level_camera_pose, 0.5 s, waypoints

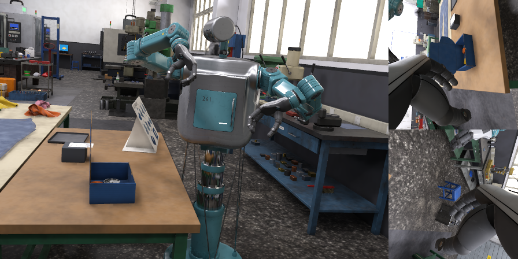R -53 98 1318, -41 68 -60, 89 18 -41, 50, tips 15 14 124, 21 79 125, 4 79 125. L 255 245 1261, -37 82 -44, 82 6 -57, 50, tips 15 -14 124, 21 -79 125, 4 -79 125. Base. Camera 577, 2 20 98, 100 -9 0
R487525579459568440589518459050t500500500i500500500m500500500 L564561565463582456582506443050t500500500i500500500m500500500 B500500500

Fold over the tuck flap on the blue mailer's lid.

Ri500499500 B525549408
